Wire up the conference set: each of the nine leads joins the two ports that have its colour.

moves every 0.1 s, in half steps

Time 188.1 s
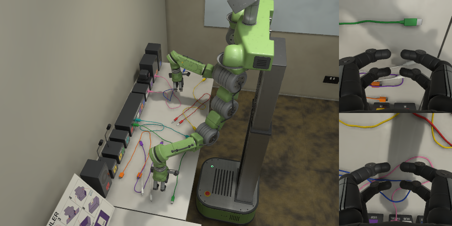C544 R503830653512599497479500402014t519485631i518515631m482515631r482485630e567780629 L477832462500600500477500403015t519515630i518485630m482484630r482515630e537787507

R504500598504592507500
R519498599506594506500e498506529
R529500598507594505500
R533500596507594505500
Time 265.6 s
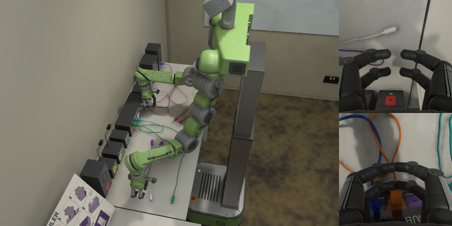C544 R456840615518596481475486404000t518495631i518505631m482507630r482492629e522779618 L450831453500600500477500403015t519515630i518485630m482484630r482515630e510788498

R493504504
R489496504
R485492506
R481492506
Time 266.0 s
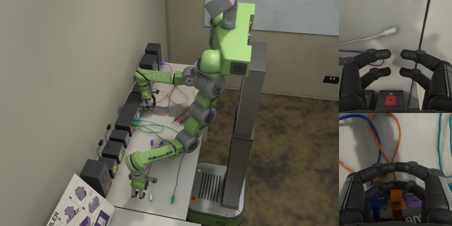C544 R456840615519596481475486404000t518495631i518505631m482506630r482492629e520778618 L451831453499600500477500403015t519515630i518485630m482484630r482515630e510788498

hold
hold
hold
R496496505
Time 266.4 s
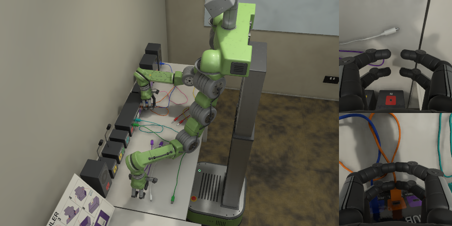C544 R456840615518596481475486404000t518495631i518505631m482506630r482492629e520778618 L451831453499600500477500403015t519515630i518485630m482484630r482515630e510788498

R507498501
R520502498501500502500
R529502495i500474479m500478483
R536500494t500514489i500477482m500481486r500518487
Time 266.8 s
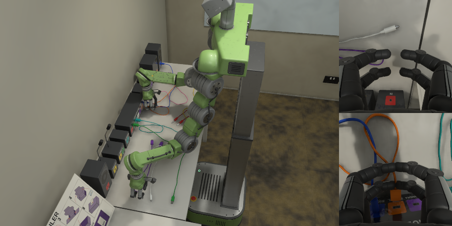C544 R458841615517597481475486404000t518495631i518505631m482506630r482492629e524780617 L450832453500600500477500403015t519515630i518485630m482484630r482515630e510788498

R534500495t500512491i500480486m500485489r500515490
R521500497t500509494i500484490m500488493r500511494
Rt500507496i500488493m500492496r500507496
Rt500504497i500492495m500496498r500503498
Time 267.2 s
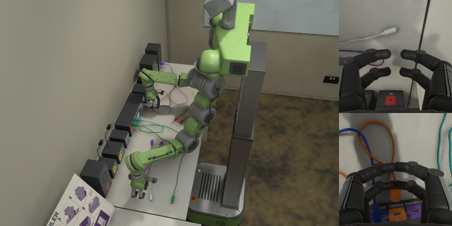C544 R463841614517597481475486404000t518495631i518505632m482507630r482491630e528781616 L451831453500600500477500403015t519515630i518485630m482484630r482515630e510788498

Ri500492495
hold
hold
R486492503509502511500t500506497i500491495m500495497r500505498
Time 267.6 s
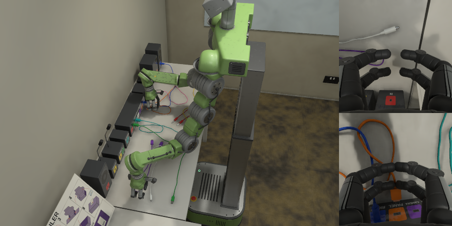C544 R462841614517597482475487404000t518494631i518505632m482507630r482491630e528781616 L450832453500600500477500403015t519515630i518485630m482484630r482515630e510788498

R472486507519504522500t500507496i500490494m500494496r500506497
R473490506516502516500i500489493m500493496r500507496
R484500504t500508495m500493495
R489506504i500488492m500492495r500508495
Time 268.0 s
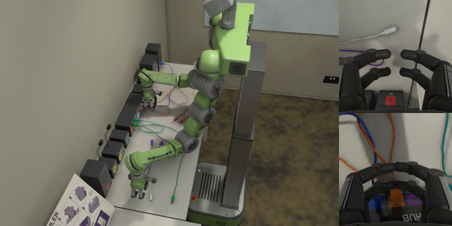C544 R456840615508599491475493404000t518494631i518505632m482507630r482491630e529782615 L451831452500600500477500403015t519515630i518485630m482484630r482515630e510788498

R490506506i500487491m500491494r500509494
R491504505t501509494i500486491m500490494r500510494
R489496504i500485490m500489493r500511494
R485492506t500510493r500512493
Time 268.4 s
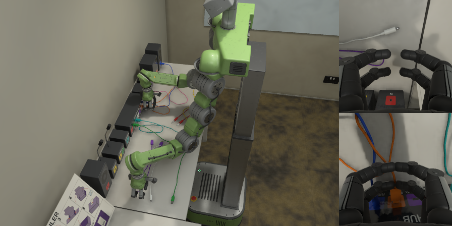C544 R455841615508599490474493404000t519494631i518505632m482507630r482491630e527782615 L451831453500600500477500403015t519515630i518485630m482484630r482515630e510788498

R482492508i500484489m500488492
Rt500511493i500483489m500487492r500513492
Rt500511492i500482488m500486491r500514491
R483494507t500512492i500481487m500486490r500515491
Ri500481486m500485489r500515490
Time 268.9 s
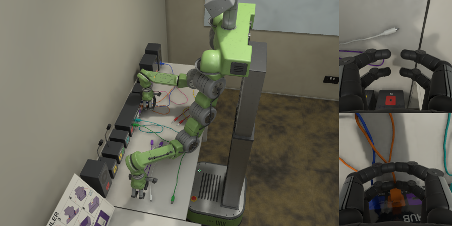C544 R455841615508599490474493404000t518495631i518505632m482507630r482491630e526782615 L451831452499600500477500403015t519515630i518485630m482484630r482515630e510788498

R485494506t500513491i500480486m500484489r500516489
R496494505i500480485m500484488r500517489
R507494501t500513490i500479484m500483487r500518488
R520498498t500514490i500478484m500482487
